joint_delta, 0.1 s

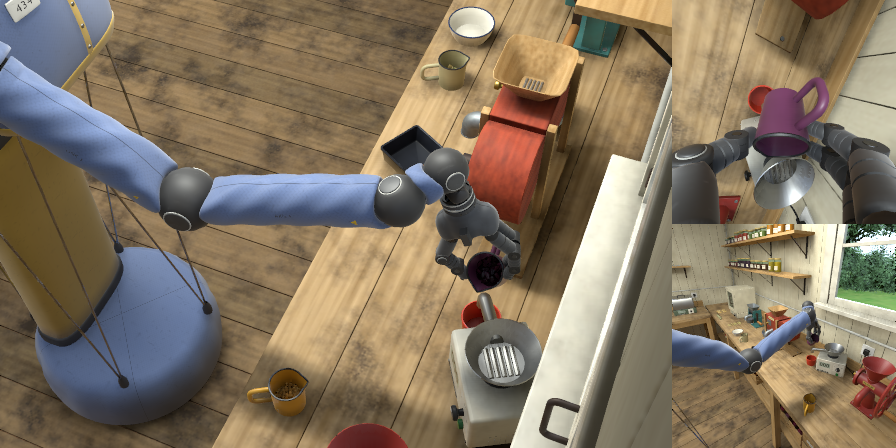R joints 49 -6 -4 63 -41 -93 30, 1075 -53 1106, 34 2 -94, 90 30 33, 59, tips 0 -44 176, 15 37 178, -15 38 178. Torso joints 938. Camera 1281 -1047 2586, -27 53 -80, 92 40 -5

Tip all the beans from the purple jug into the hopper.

R520519477480580527572485t500523495i500481496m500482496
